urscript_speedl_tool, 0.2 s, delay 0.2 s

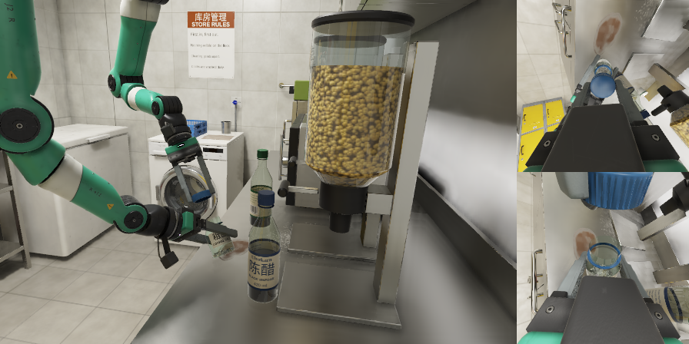R -74 369 715, 70 46 54, 70 -57 -42, 55. L -134 272 753, 41 81 -42, 91 -38 17, 46. Base. Camera 431, 1 27 96, 100 -3 0

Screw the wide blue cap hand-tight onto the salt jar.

speedl(in_tool([0.000, 0.000, 0.000, 0.00, 0.00, 0.00]), a=5) # right
rq_move(110) # right
speedl(in_tool([0.000, 0.000, 0.000, 0.00, 0.00, 0.00]), a=5) # left
rq_move(141) # left
set_base([0.000, 0.000, 0.00])
